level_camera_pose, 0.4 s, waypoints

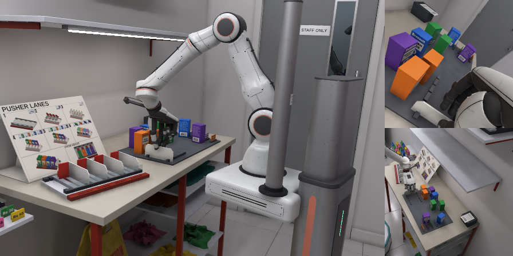R -127 437 1570, 0 100 1, 47 -1 88, 17, tips 21 47 176, 34 85 178, 9 86 178, -14 57 94, -30 56 84. Base. Camera 513, 1 22 98, 100 -5 0
R468609643500600501547499588017t500500500i500500500m500500500r500500500l500500500 B500500500

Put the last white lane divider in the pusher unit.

R468613642500600501547499588018t499500500m500499500r500499500
